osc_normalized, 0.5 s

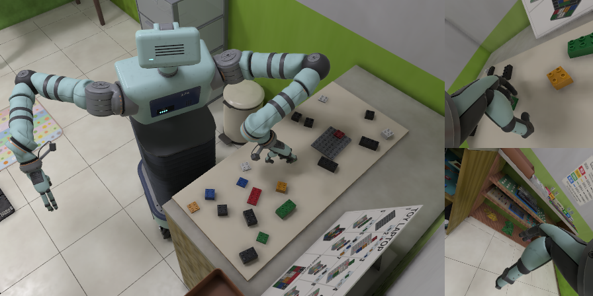R 264 -498 823, 0 0 -100, 100 0 0, 81, tips 13 -10 103, 18 89 104, 3 90 105. L 480 254 862, 0 1 -100, -41 -91 -1, 27, tips 13 -12 90, 13 -66 91, 5 -37 63. Base. Camera 1049 -216 1892, -55 24 -80, 41 91 0

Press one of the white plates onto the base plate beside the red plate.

[-0.001, -0.003, -0.002, 0.000, 0.000, 0.000, -1.00, 0.000, 0.000, 0.000, 0.000, 0.000, 0.000, 0.000, 0.000, 0.000, -0.251, -0.539, -0.022, -0.002, 0.001, 0.466, 0.32, 0.000, 0.000, 0.000, 0.000, 0.000, 0.000, 0.000, 0.000, 0.000, 0.000, 0.000, 0.000]
